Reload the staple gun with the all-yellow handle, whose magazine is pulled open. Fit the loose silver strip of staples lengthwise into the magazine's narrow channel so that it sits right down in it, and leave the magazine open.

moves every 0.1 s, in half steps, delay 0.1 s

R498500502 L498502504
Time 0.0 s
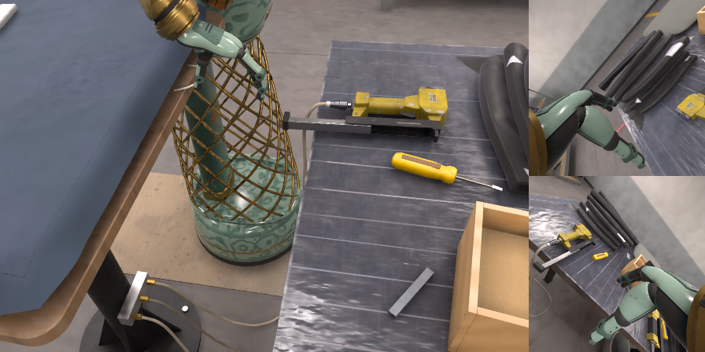C547 R474605398500600500598500480081t513490603i518589604m503590605e483550440 L565586482500600500402500520081t513510603i518411604m503411605e520559537

Rt506503501i500503499m500501500
Rt531522501i501508497m500508499
R500500504t549548489i503521488m500519496
Rt544570472i504527481m500530487
Rt512577460i504524481m500529483
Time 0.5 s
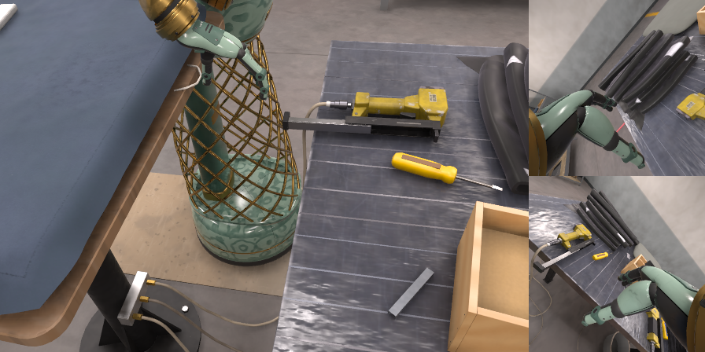C547 R474605398500600500598500480078t541507604i519597601m503598605e483550440 L565586482500600500402500520081t513510603i518411604m503411605e520559537

Rt488557467i502514486m500516489
Rt483529483i501503497m500508493
Rt489509497i501500500
Rt494498505i501493507m500482511
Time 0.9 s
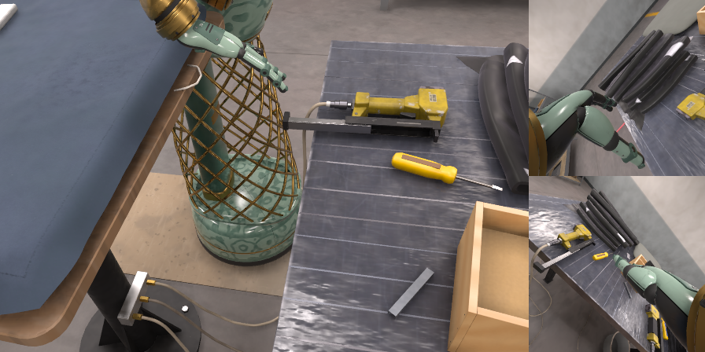C547 R474605398500600500598500480027t554582565i522619584m503624590e483550440 L565586482500600500402500520081t513510603i518411604m503411605e520559537

Rt491491511i502484513m501434513
Rt484486513i501477516m501411482
Rt480486510i502485510m501430452
Rt485490506i501490505
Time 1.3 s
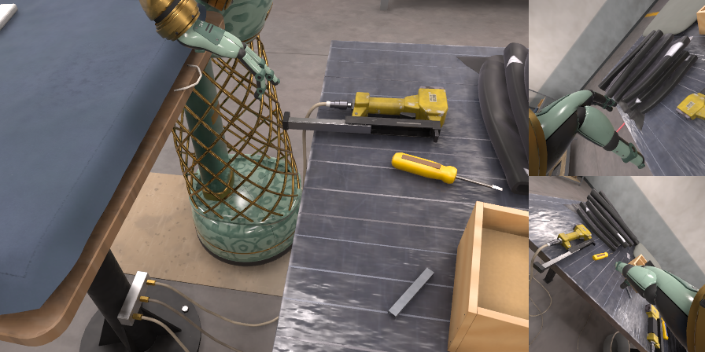C547 R474605398500600500598500480000t543576575i524605596m504565602e483550440 L565586482500600500402500520081t513510603i518411604m503411605e520559537

Rt491496501i500494502
Rt497498499
Rt499498500
R504504498t500498500
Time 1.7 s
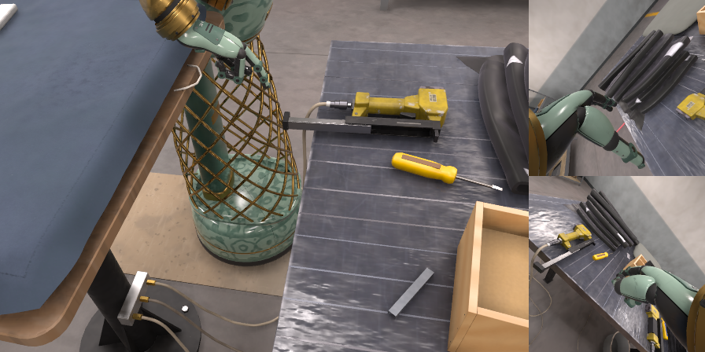C547 R474605398500600500598500480000t527568579i524593602m504534554e483550440 L565586482500600500402500520081t513510603i518411604m503411605e520559537

R513512491498504498500
R526522481496508496500
R541532470496512496500
R557542460497516494500
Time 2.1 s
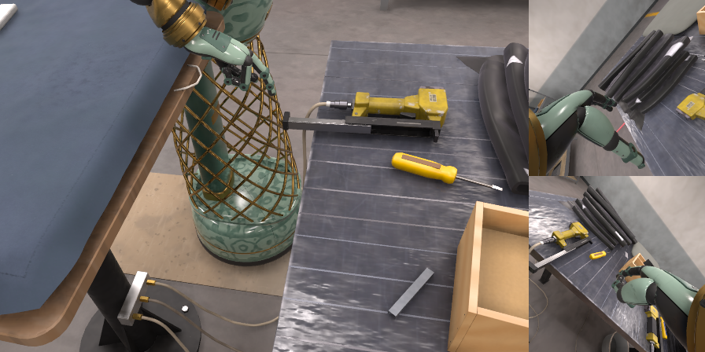C547 R479609395502600499597498476000t528566579i524592602m504534554e486553439 L565586483500600500402500520081t513510603i518411604m503411605e520559537

R568550451495518493500
R572552448493520493500
R574552446493520491500
R574552446493520489500 L495500506
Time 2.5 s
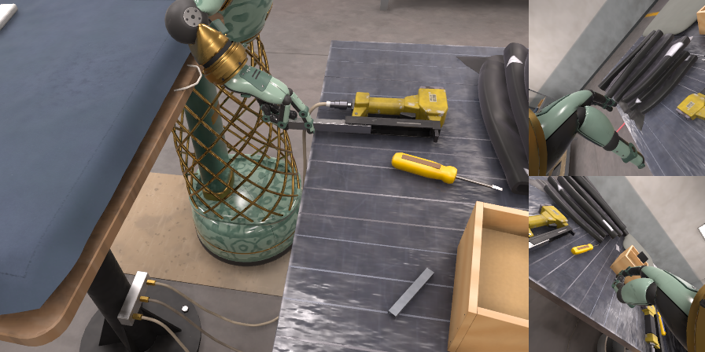C547 R492619385505600496593494465000t528566579i524592602m504534554e491558436 L565586482500600500402500520081t513510603i518411604m503411605e520559537

R574552448491522489500
R574554448491524489500
R574554446491524491500
R574554446491524489500
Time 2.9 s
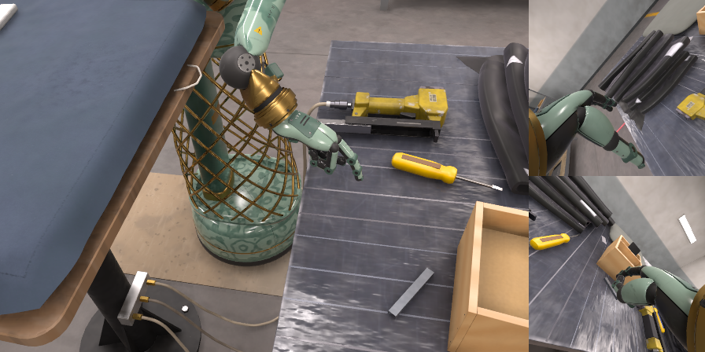C547 R509631372511599490586486450000t528566579i524592602m504534554e497567432 L565586482500600500402500520081t513510603i518411604m503411605e520559537

R574556448491526487500
R572558450489530487500
R570560451487534487500
R559556460487534487500
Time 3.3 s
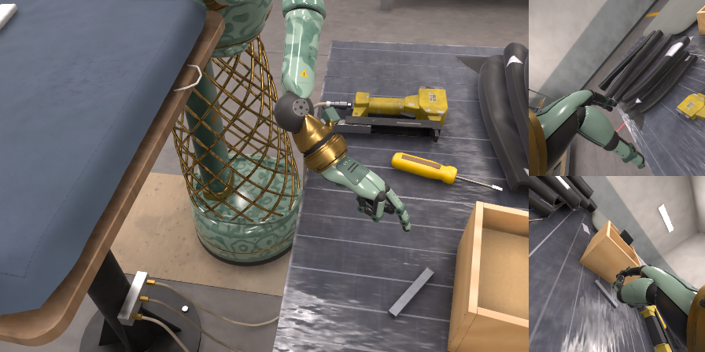C547 R526644359516597482573476435000t528566579i524592602m504534554e501580428 L565586482500600500402500520081t513510603i518411604m503411605e520559538

R541548472489530487500
R524536485493524489500
R511524495495516493500
R504514500496508496500
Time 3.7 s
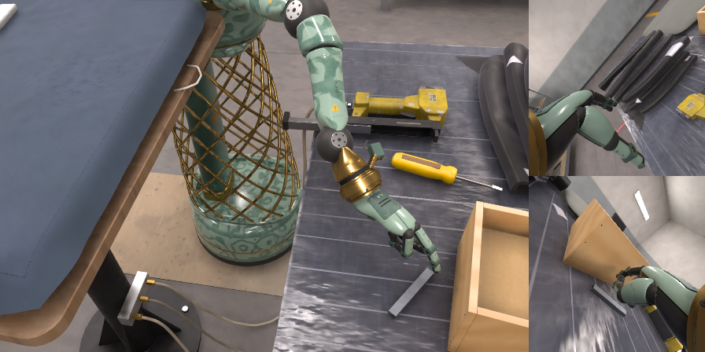C547 R537655351519594472554466423000t528566579i524592602m504534554e504594427 L565586482500600500402500520081t513510603i518411604m503411605e520559538

R500510504
R498506504
hold
R497500506
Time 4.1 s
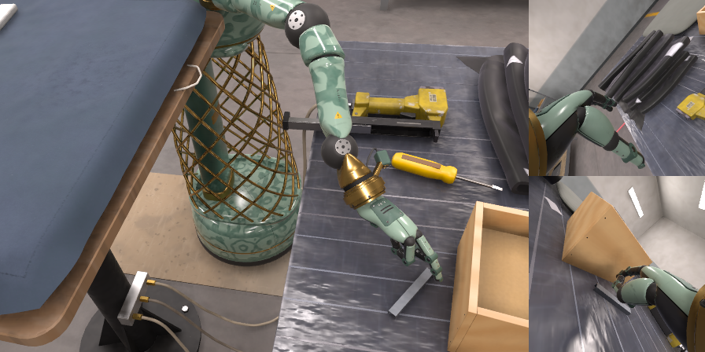C547 R538658350519593470550464421000t528566579i524592602m504534554e504598427 L565586483500600500402500520081t513510603i518411604m503411605e520559538

hold
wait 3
R495498508
R495498510
R495498511
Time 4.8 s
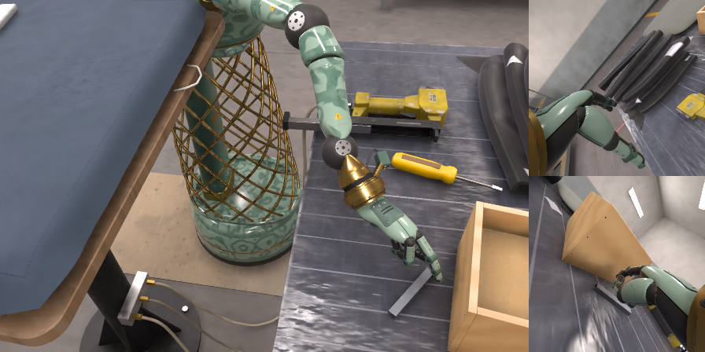C547 R537658351519593470550464421000t528566579i524592602m504534554e504598427 L565586482500600500402500520081t513510603i518411604m503411605e520559538

hold
hold
hold
R497510506
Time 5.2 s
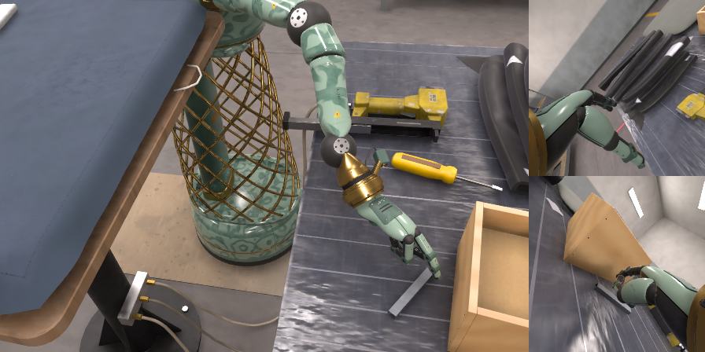C547 R537658351519593470550464421000t528566579i524592602m504534554e505597428 L565586483500600500402500520081t513510603i518411604m503411605e520559538

R498524504
R498530504
R497530506
R495524508
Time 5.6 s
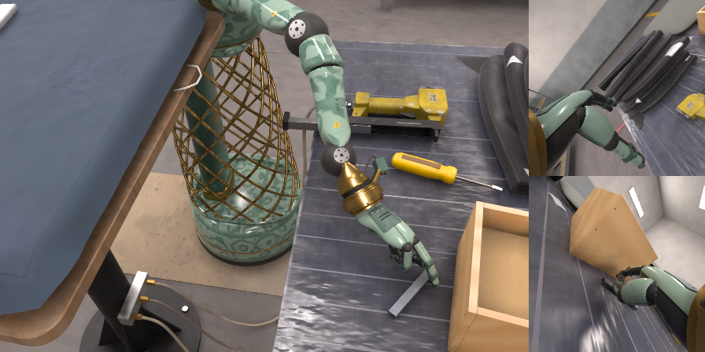C547 R537663351519593470550464421000t528566579i524592602m504534554e504602427 L565586482500600500402500520081t513510603i518411604m503411605e520559537

R493516509
R491506513
R486500519
R479500526
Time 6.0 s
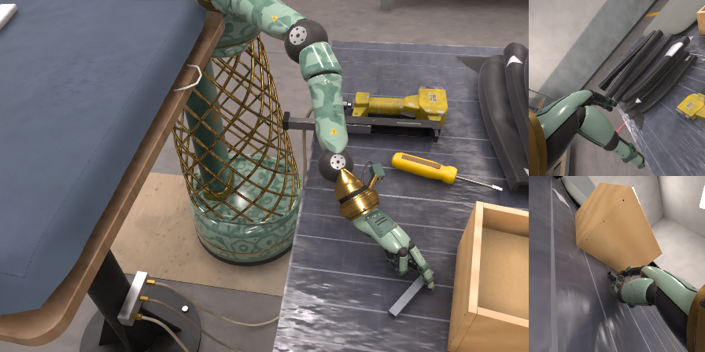C547 R536666352520593470550464421000t528566579i524592602m504534554e504605428 L565586482500600500402500520081t513510603i518411604m503411605e520559538

R474500531
R470498531
R469498529
R467498525
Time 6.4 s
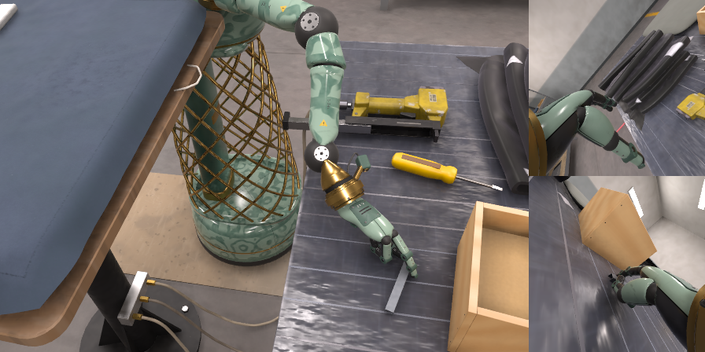C547 R531666358520593470550464421000t528566579i524592602m504534554e508602432 L565586483500600500402500520081t513510603i518411604m503411605e520559538

R466498518e505502507
R481496510
R498490504
R504472502506500505500
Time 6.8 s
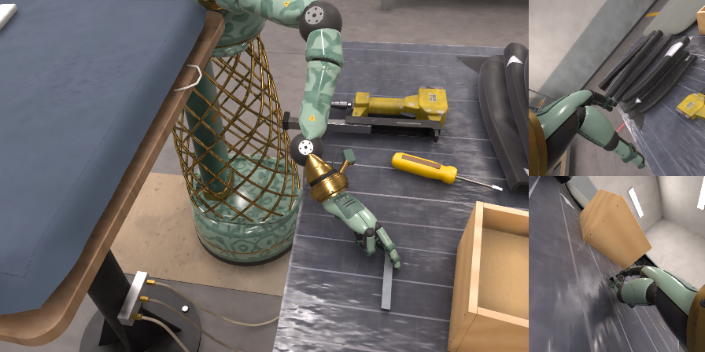C547 R526665361520593470550464421000t528566579i524592602m504534554e510601434 L565586482500600500402500520081t513510603i518411604m503411605e520559537

R504454502509500507500
R502448502511500507500
R498452504513500507500
R498468502509500507500
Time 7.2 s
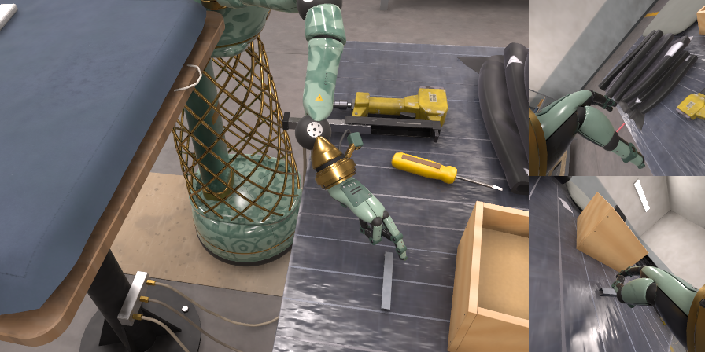C547 R527656361515596477552473419000t528566579i524592602m504534554e509591433 L565586483500600500402500520081t513510603i518411604m503411605e520559538

R498484502506500505500
hold
R498498504
hold
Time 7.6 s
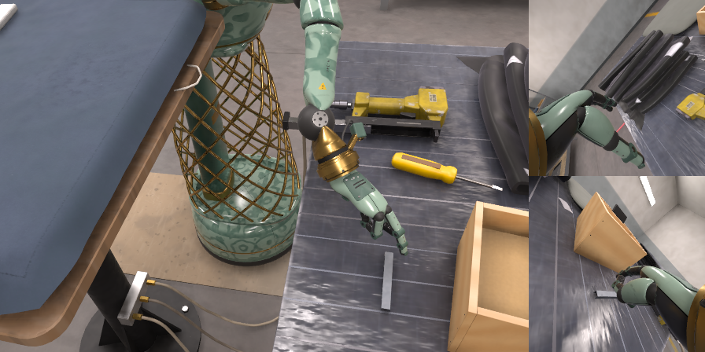C547 R526653361512597481553478418000t528566579i524592602m504534554e507584432 L565586482500600500402500520081t513510603i518411604m503411605e520559537

hold
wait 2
R500500502
hold
hold
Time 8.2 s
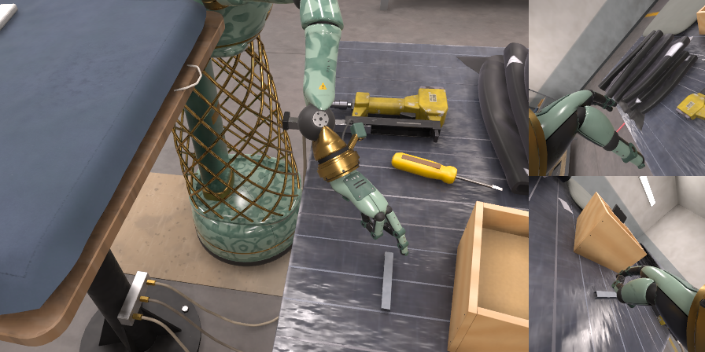C547 R527653361512597481553478418000t528566579i524592602m504534554e507584432 L565586482500600500402500520081t513510603i518411604m503411605e520559538

hold
Rt500498502i499500501
Rt499487514i497499501m500501501
Rt495464525i493498502m501501504
Rt491442524i492497502m501502506
Rt488438512i493497501m501501505
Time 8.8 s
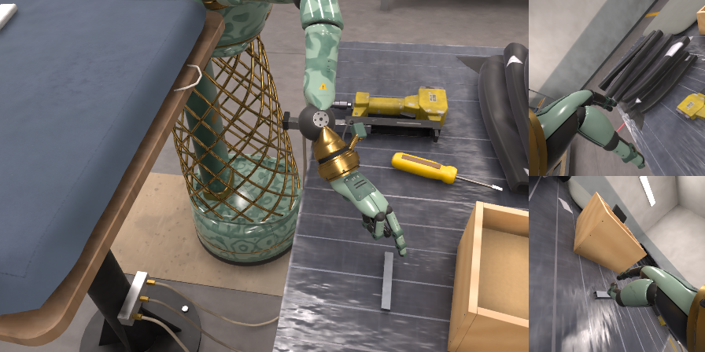C547 R527653361512597481553478418004t526547597i520592603m505534556e507585432 L565586482500600500402500520081t513510603i518411604m503411605e520559538

R498500504t489453501i495497501m500501504
Ri497499500m500502503
hold
hold
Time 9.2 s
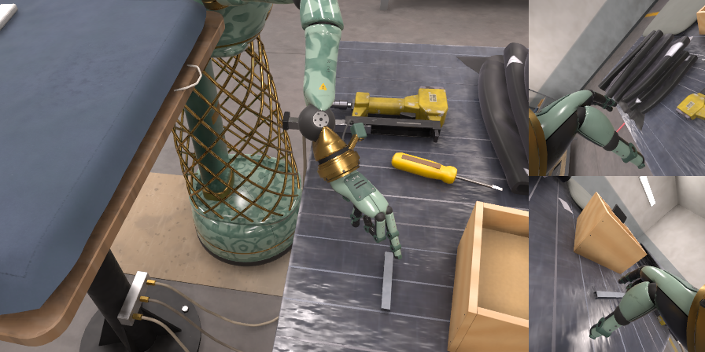C547 R527653361512597481553478418058t514492604i513589604m505536561e507585432 L565586482500600500402500520081t513510603i518411604m503411605e520559538

R500498502498496504500t499511501i499493501m500500501
R504498500495490508500t499516501i499488501
R508496501491482513500i500488500
R508494499488476517500t500511500
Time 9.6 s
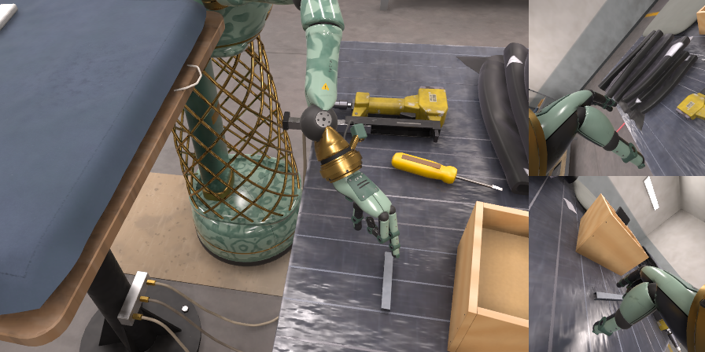C547 R527653360509597479558478422043t513502605i512578607m505537563e507585432 L565586482500600500402500520081t513510603i518411604m503411605e520559538

R512492497485470523500t500512500i500493499
R513492495481468526500t500512500i500488500
R512492497481466526500t500501500i500497501
R510494499483464526500t501508498i501490499m500500499
